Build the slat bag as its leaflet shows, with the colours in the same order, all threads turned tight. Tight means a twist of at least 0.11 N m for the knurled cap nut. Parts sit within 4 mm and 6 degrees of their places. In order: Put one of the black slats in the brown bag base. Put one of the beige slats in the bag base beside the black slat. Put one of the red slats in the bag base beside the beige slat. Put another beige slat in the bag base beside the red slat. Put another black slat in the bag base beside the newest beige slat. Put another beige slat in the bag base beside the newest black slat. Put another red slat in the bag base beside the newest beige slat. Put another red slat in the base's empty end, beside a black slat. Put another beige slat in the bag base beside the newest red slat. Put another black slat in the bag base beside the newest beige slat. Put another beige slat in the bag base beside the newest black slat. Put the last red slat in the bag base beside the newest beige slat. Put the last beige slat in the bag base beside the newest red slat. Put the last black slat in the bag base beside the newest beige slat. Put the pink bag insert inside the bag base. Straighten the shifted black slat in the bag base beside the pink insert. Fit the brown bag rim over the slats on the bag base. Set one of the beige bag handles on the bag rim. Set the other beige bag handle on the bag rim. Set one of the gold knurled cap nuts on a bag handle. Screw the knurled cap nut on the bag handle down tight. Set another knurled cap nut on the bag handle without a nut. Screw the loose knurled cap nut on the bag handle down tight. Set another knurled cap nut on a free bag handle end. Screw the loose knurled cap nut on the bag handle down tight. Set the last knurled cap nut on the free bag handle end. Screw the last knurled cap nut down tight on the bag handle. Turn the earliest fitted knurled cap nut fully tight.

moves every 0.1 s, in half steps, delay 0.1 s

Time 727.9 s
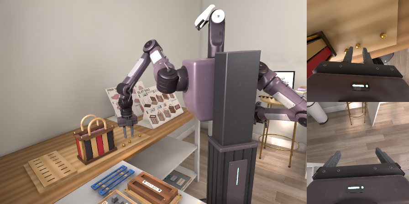C516 R680639551548573549571500430110e673580440 L457624498500600500592500538030e500498523

hold
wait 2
L500508500
L502520500
L500530498
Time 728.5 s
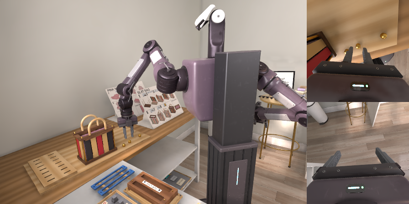C516 R680639551548573549571500430110e673580440 L457625498500600500592500538030e499499524

L500532498
L500528498
L500518498
L500508498
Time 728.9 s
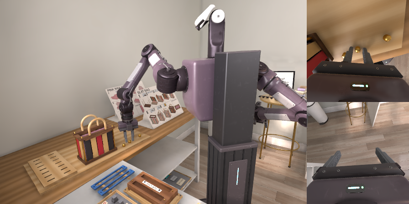C516 R680639552548573549571500430110e673580440 L457631498500600500592500538030e497505526

hold
hold
L500498500500500500470
hold
hold
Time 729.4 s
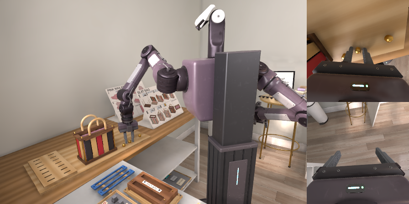C516 R680639551548573549571500430110e673580440 L457632498500600500592500538030e496506526

hold
hold
hold
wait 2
L502486498
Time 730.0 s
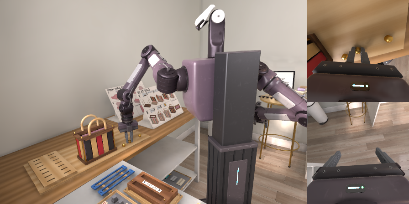C516 R680639552548573549571500430110e673580440 L457632499500600500592500538017e496505526

L499468496502496500500
L499446496502486500500
L497426494500474500500e527436471
L495410493500460500500
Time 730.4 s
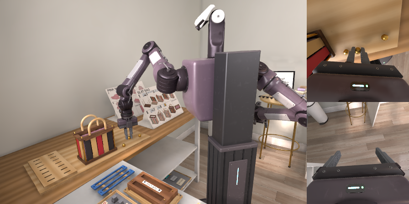C516 R680639552548573549571500430110e673580440 L457624498500600500589500545017e498500524

L492400489500448498500
L487400486500444498500
L482402481500444500500
L474404472498444500500e531446449
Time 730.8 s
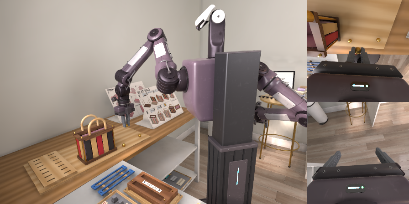C516 R680639551548573549571500430110e673580440 L455605496500600501570500572017e507484514

L469408465498444498500e519452448
L461416456500444500500
L454426450500444500500
L444438441500444500500
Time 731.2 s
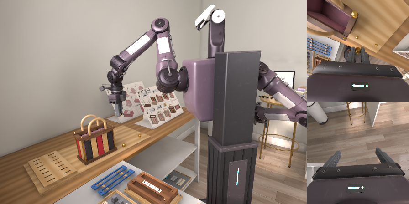C516 R680639551548573549571500430110e673580440 L447583488500600500528500596017e512474503

L439452434500444500500
L434466429500444500500
L431478425500446500500e437488455
L429490424500446500500e432492450
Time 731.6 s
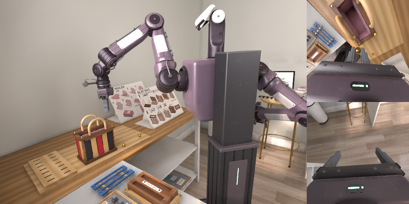C516 R680639552548573549571500430110e673580440 L433573474500600500485500599017e503469495

L429500424498444500500e426506463
L431510425498444500500e421518470
L434518429500446500500e422524472
L444532439500454502500e427530477
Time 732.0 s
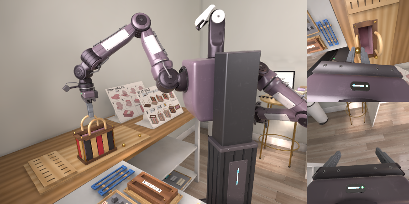C516 R680639552548573549571500430110e673580440 L418574458501600500446500584017e487470485

L459546453500466502500
L479558473498480502500
L494562489
L502548498500498500500
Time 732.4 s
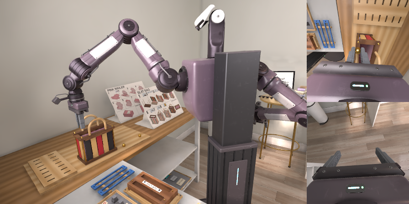C516 R680639551548573549571500430110e673580440 L410585449500600500429500570017e473476480

L502530500
L502516500
L502508500
hold
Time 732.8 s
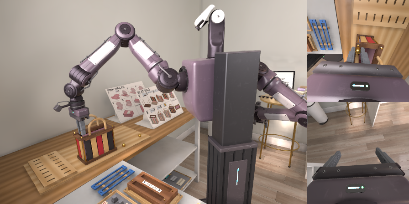C516 R680639551548573549571500430110e673580440 L410592449500600500428500570017e468480480

hold
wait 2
L504498497
hold
hold
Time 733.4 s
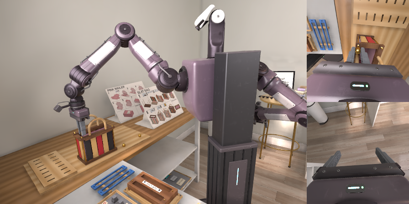C516 R680639551548573549571500430110e673580440 L410592449500600500428500570017e468480480

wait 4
L502498498
L497500494
L495502493
L495504493
L497506494
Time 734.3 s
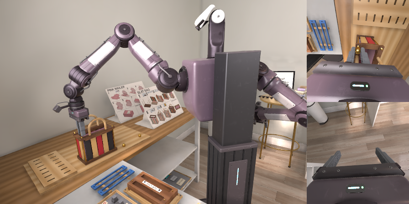C516 R680639552548573549571500430110e673580440 L409592448500600500428500570017e467480480

L499508496
L502510498
L502510500
L502508500
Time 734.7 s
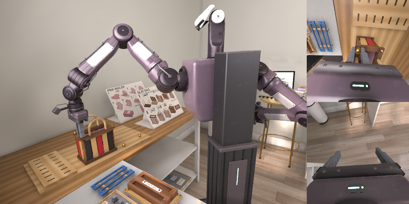C516 R680639551548573549571500430110e673580440 L409595448500600500428500570017e466482479

L502504498
L502498498
hold
hold
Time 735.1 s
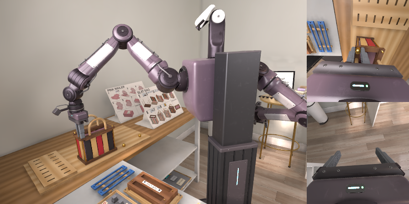C516 R680639551548573549571500430110e673580440 L409595448500600500428500570017e465482479

hold
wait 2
L502498500500548502500
L502498500500594502500
L502498500500610500500
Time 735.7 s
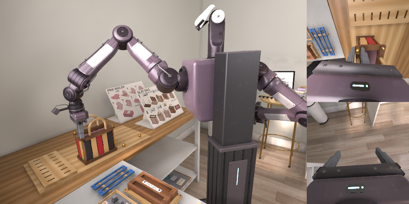C516 R680639551548573549571500430110e673580440 L409595448500600500439500579017e465483481

L502498500500610500500
L502498500500610500500
L502498502500610500500
L502498502500610500500e492526524
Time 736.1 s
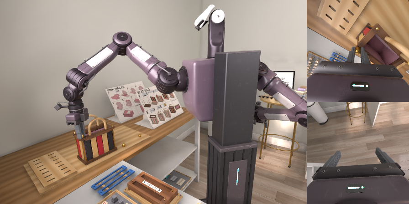C516 R680639551548573549571500430110e673580440 L408595448500600500528500596017e463489488

L504498501500612500500
L504498499500612500500
L504498499500610500500
L504498499500610500500
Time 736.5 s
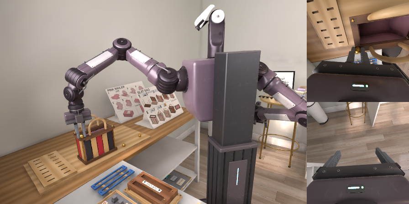C516 R680639551548573549571500430110e673580440 L409595448500600500590500543017e461496494

L504498499500612500500e493526516
L504498499500610500500
L504498499500610500500e499508504
L504498499500612500500e500502500
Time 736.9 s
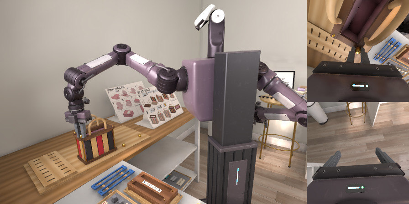C516 R680639551548573549571500430110e673580440 L409595448500600500593500462017e459502498

L504498497500612500500e502496498
L504498497500610500500e498502500
L504498497500610500500e500500500
L504498497500612500500
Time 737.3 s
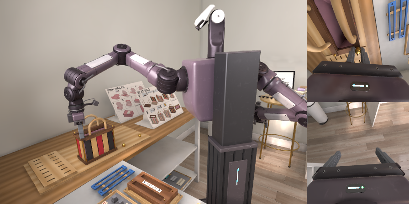C516 R680639551548573549571500430110e673580440 L409595448500600500543500410017e459502498

L504498497500604500500e496518509
L504498497500564500500
L502498498500522500500
hold
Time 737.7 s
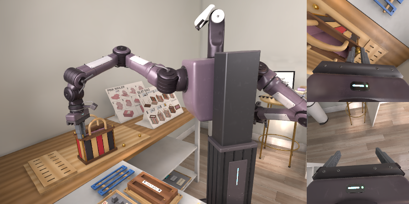C516 R680639552548573549571500430110e673580440 L409595448500600500475500403017e459504499

hold
L502498498500500500510
L502498498500500500509
hold
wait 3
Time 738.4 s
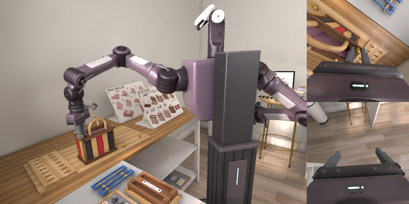C516 R680639551548573549571500430110e673580440 L409595448500600500474500403020e458505499

L504498499500476500500
L504498499500430500500
L502498500500396500500e508470486
L502498498500388500500
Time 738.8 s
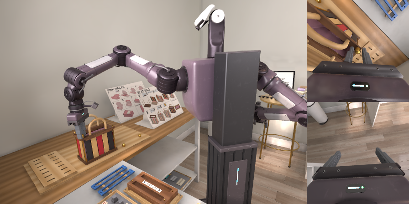C516 R680639551548573549571500430110e673580440 L409595448500600500498500400026e459503498

L502498498500388500500
L502500500500386500500e510468480
L502500500500386500500
L502498498500386500500
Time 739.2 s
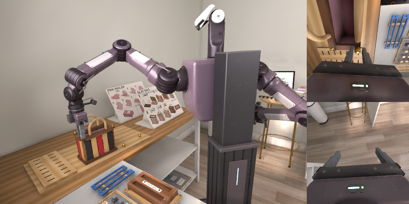C516 R680639552548573549571500430110e673580440 L409596448500600500574500433026e461496494

L502496498500386502500
L502498500500386502500e511466473
L502498500500386500500
L502498498500388500500
